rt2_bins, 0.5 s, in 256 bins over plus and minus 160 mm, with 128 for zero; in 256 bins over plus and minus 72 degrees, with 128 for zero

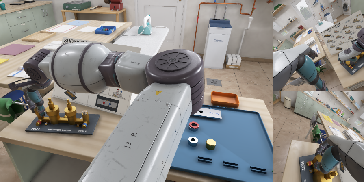R 727 191 66, 0 0 -100, 54 84 0, 22, tips 21 35 153, 34 78 155, 8 77 154. L 673 348 314, 0 0 -100, -100 0 0, 119, tips 21 14 152, 30 -130 154, 6 -130 154. Camera 165 -341 547, 84 19 -51, 22 -98 -1

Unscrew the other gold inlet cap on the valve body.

0 128 128 128 128 128 111 196 128 118 130 129 136 129 128 135 129 128 128 128 128 128 128 0 128 128 128 128 128 128 128 128 128
